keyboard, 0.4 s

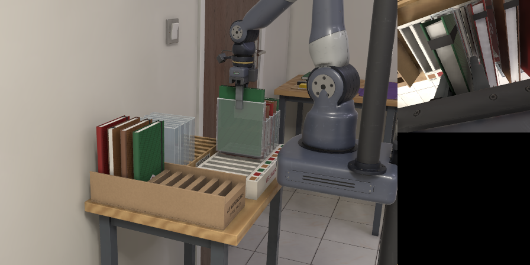R 138 337 1495, 0 100 0, 41 0 91, 23. Base. Camera 564, 0 28 96, 100 -2 0

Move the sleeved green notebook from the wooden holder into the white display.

> a1 f14 x3
